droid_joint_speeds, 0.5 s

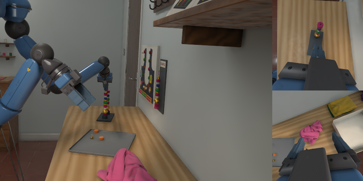R joints 3 10 138 2 -103 -1, 535 -231 316, 71 0 -71, 0 -100 0, 94. L joints 38 29 93 -27 -97 42, 473 650 227, 1 58 -82, 100 -1 1, 3. Torso joints 712. Camera 720 -1113 515, -2 99 -16, 100 3 5

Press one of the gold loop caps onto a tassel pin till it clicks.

[-0.02, 0.01, -0.01, -0.02, 0.00, 0.01, 0.00, 0.00, 0.00, -0.06, 0.00, 0.05, 0.02, 1.00, -0.001]
